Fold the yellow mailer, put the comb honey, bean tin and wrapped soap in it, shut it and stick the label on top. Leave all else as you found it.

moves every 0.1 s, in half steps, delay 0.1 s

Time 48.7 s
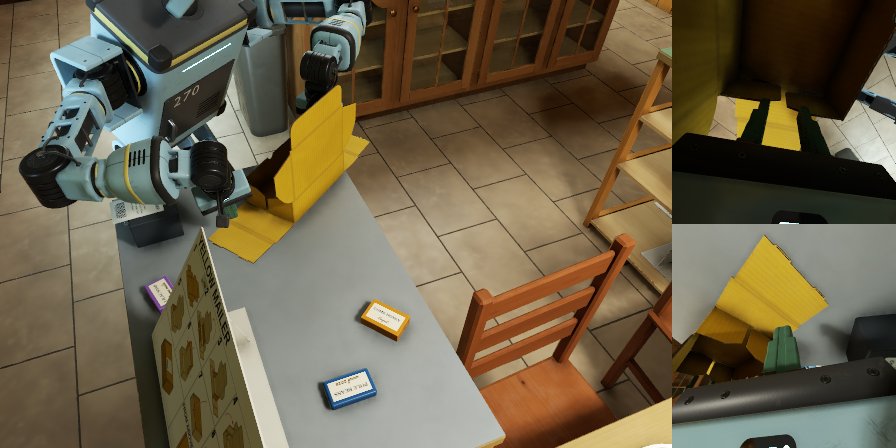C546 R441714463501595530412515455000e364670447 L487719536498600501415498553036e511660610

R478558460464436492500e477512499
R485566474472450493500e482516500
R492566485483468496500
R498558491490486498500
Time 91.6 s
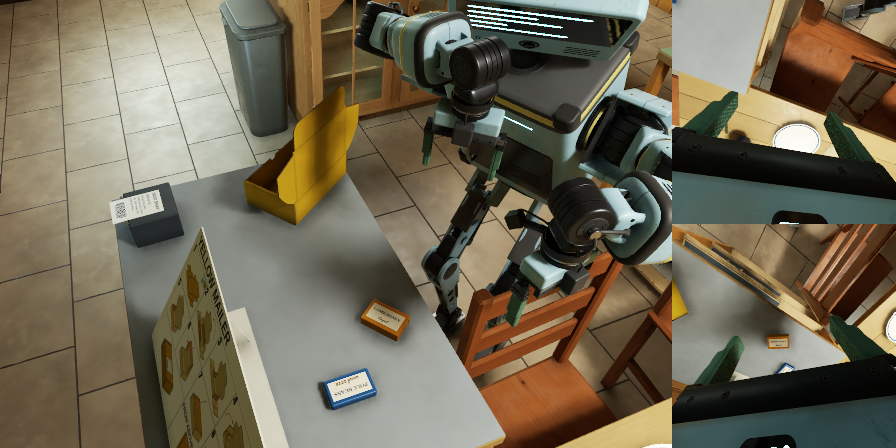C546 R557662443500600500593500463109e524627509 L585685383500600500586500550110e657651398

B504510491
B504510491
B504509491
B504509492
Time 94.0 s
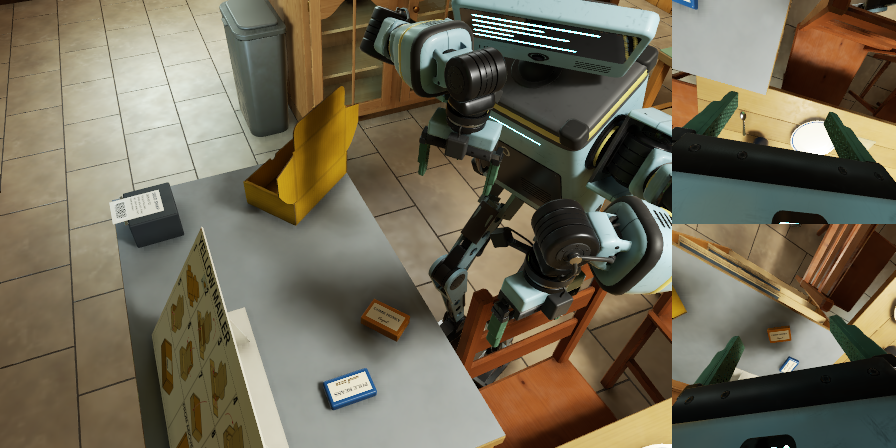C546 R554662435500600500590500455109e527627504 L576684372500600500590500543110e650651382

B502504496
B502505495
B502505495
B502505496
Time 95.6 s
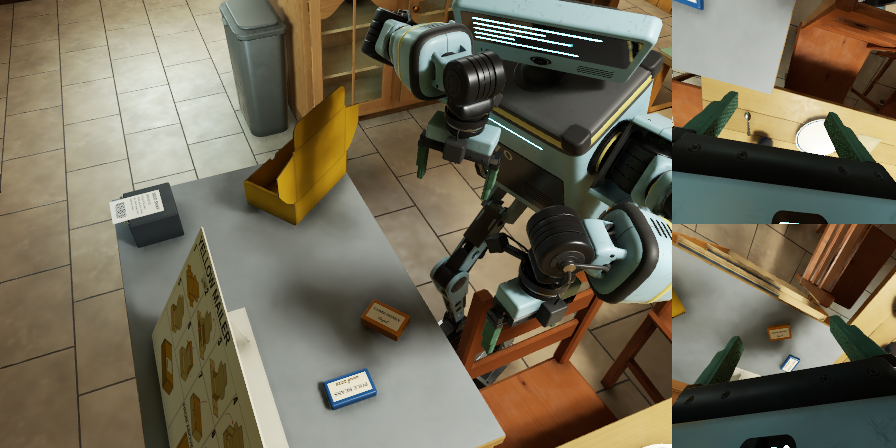C546 R553662433500600500588500453109e527627502 L574684370500600500591500541110e648651377

hold
hold
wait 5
B499498502
B498496504
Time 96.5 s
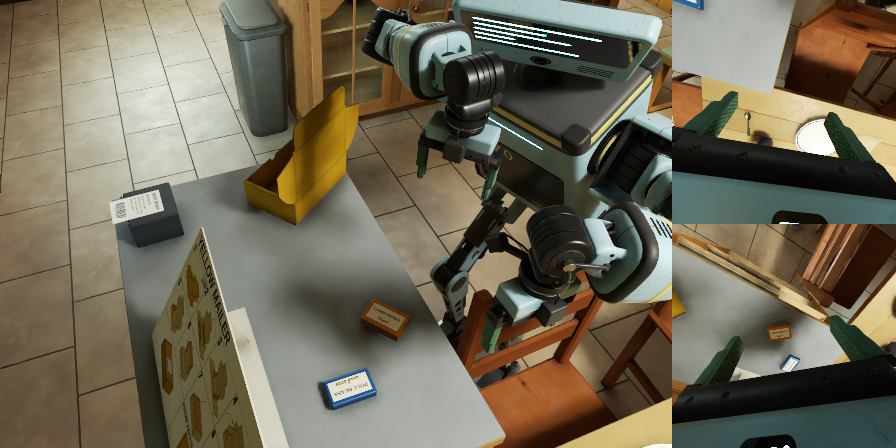C546 R553662433500600500588500453109e527627502 L574684370500600500591500541110e648651377

B498495504
B498496503
B500501499
Re496510496
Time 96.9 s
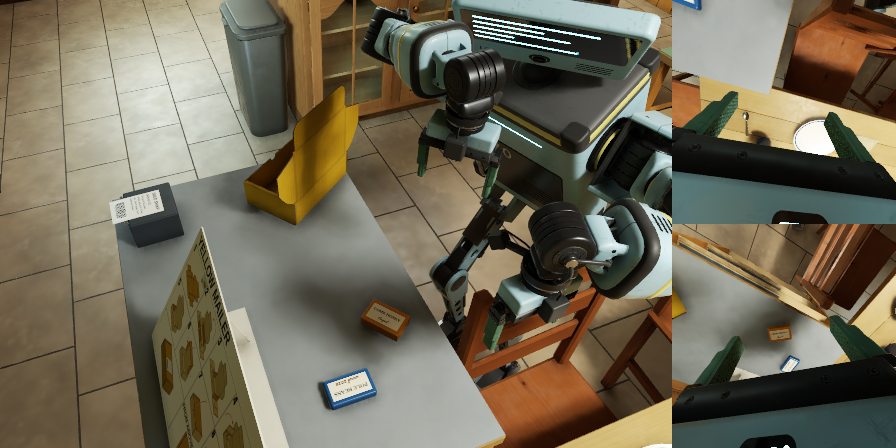C546 R553662434500600500589500454109e527627503 L575684371500600499591500542110e649651379

Re492520491
Re491526487
R486524491
R468562470500502500500
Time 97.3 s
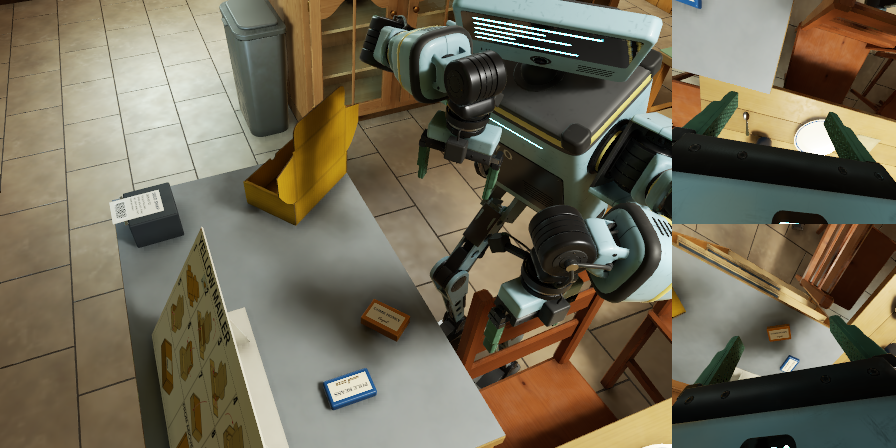C546 R554662433500600501589500454109e526631501 L575685370500600500591500541110e648651379

R457586455500504500500e490540482
R455590452500506500500
R456586456
R454586458499504501500
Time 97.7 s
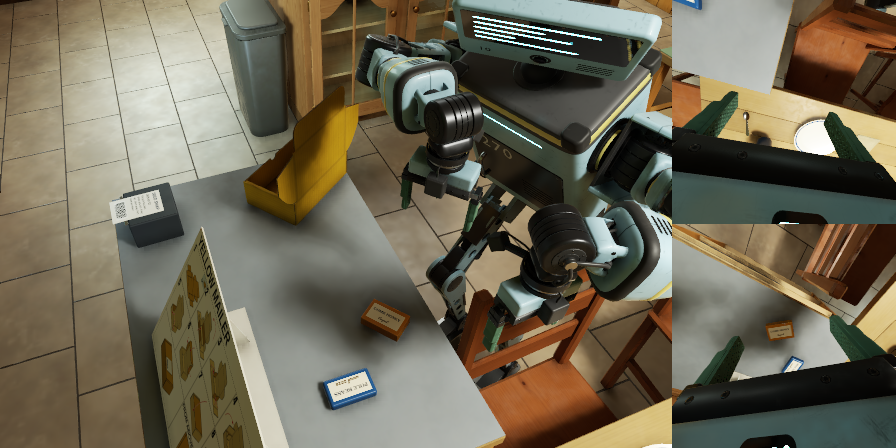C546 R545678425500600501587500451109e524639497 L574685370500600500591500541110e648651379

R456586456499504501500
R456588456499504501500
R459588456497504500500
R461586459
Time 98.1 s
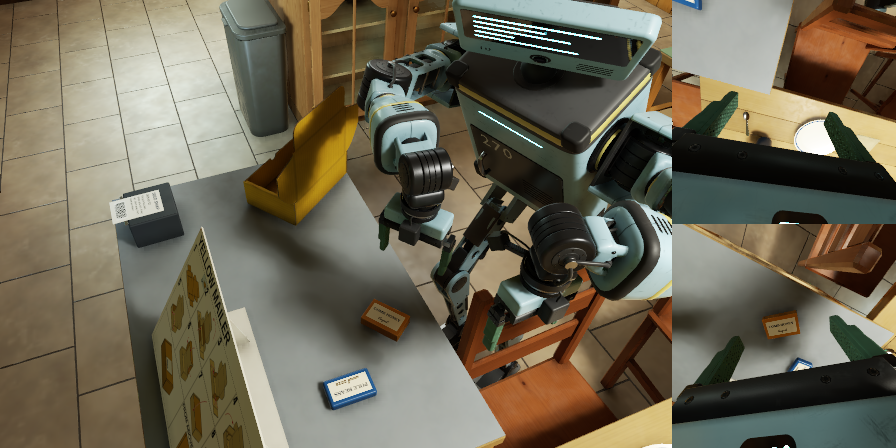C546 R535697416500600501586500449109e525651491 L574684370500600499591500541110e648651379

R468588467500502500500
R475588474
R485562484
R495526494
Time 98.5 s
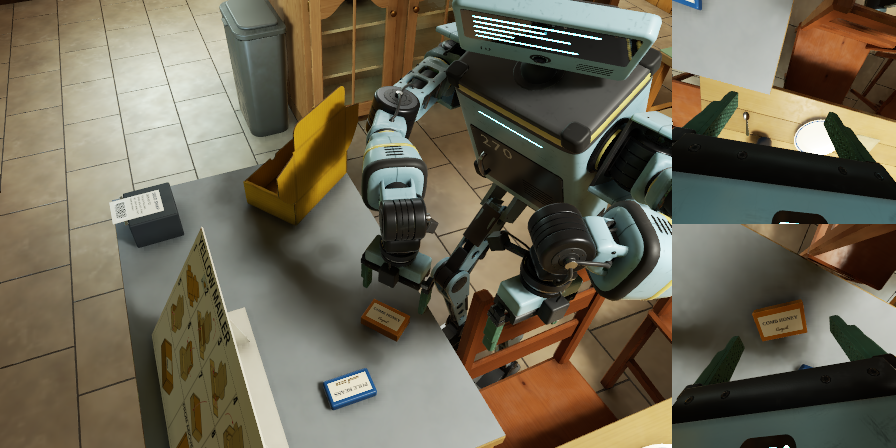C546 R528716408501600501585500448109e530663485 L574684370500600499591500541110e648651379

hold
hold
R490530501
R483562499
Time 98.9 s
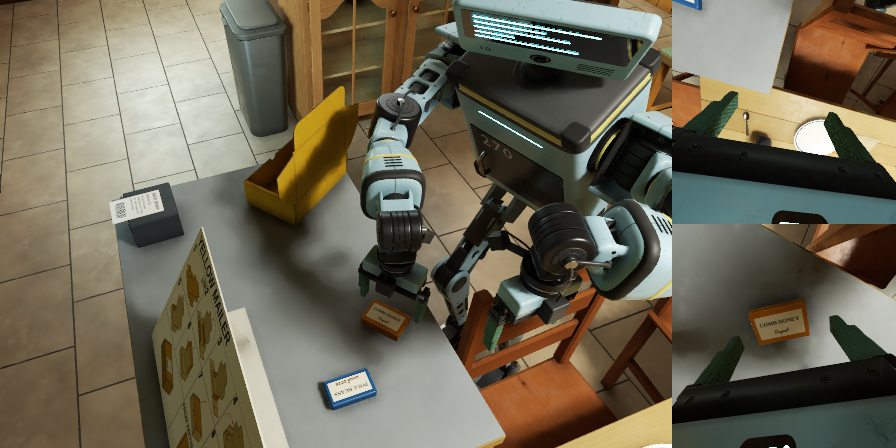C546 R528720408500600500585500448109e531665484 L574684371500600499591500541110e648651379

R486566499
R496548498
R500526500
R501510501
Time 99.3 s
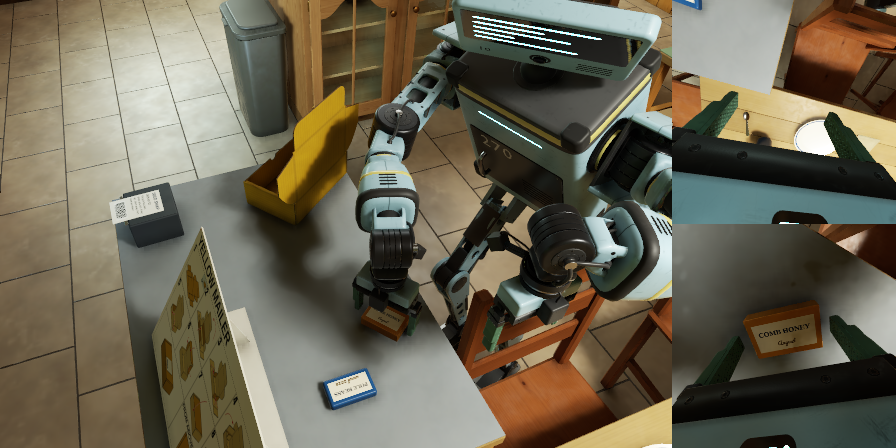C546 R525732408500600500585500448109e531672484 L574685370500600500591500541110e648651379

hold
R500500500500500500473
hold
hold
hold
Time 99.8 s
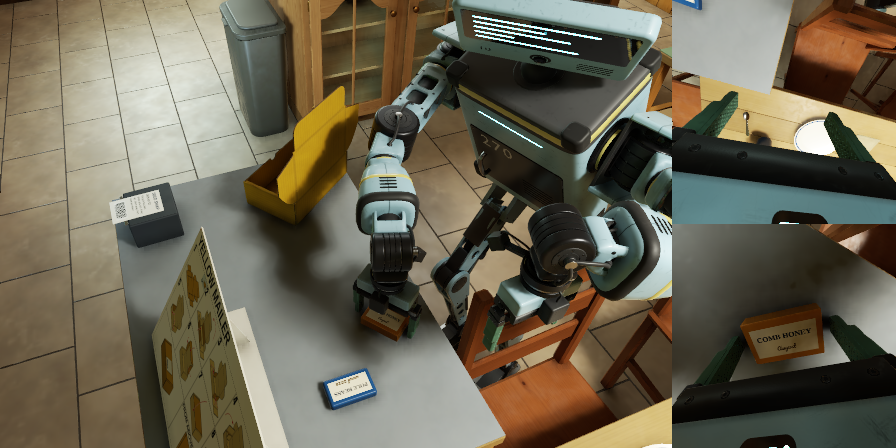C546 R525733408500600500585500448109e531672484 L574684370500600500591500541110e648651379

hold
hold
hold
hold
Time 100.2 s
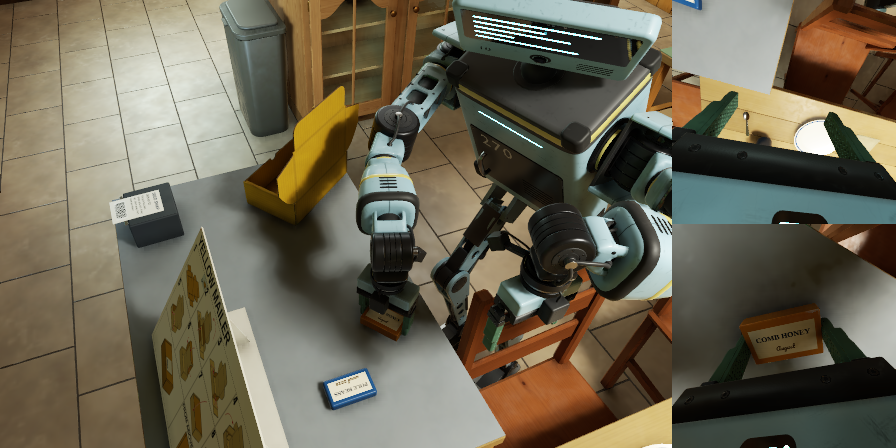C546 R525733408500600500585500448084e531672484 L574684370500600500591500541110e648651379

R500500500500500500497
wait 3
R501458501500498500500
R505416506500492500500
R517398519500476500500
R531402532500460500500 L494504500
